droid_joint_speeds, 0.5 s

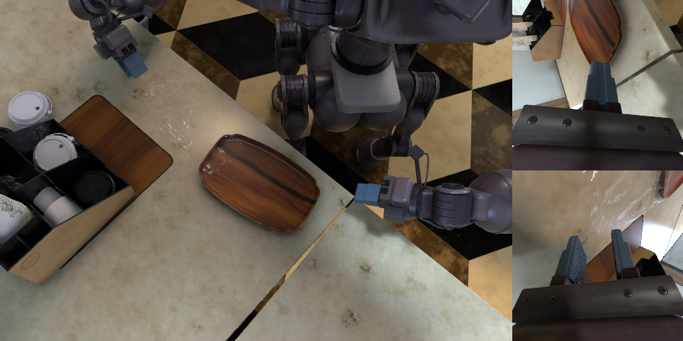R joints -13 29 81 106 -70 102 -167, 248 -641 824, 53 45 -72, 53 48 69, 34. L joints 106 41 -64 108 106 -44 52, 593 -157 859, -34 -82 -46, 16 44 -89, 0. Torso joints 49. Camera 901 -450 1760, -38 8 -92, 6 100 6

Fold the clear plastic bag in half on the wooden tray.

[0.10, -0.13, -0.07, 0.11, -0.07, -0.04, 0.03, 0.68, 0.00, 0.00, 0.00, 0.00, 0.00, 0.00, 0.00, 1.00, -0.001]
